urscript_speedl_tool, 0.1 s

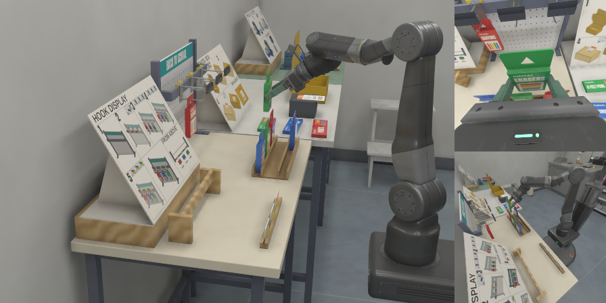R 150 488 1854, -79 59 16, 21 0 98, 69. Base. Camera 1508, 0 35 94, 100 -1 0

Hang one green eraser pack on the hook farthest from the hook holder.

speedl(in_tool([0.096, 0.119, 0.177, 0.00, 0.00, 0.00]), a=5)
rq_move(110)
set_base([0.000, 0.000, 0.00])
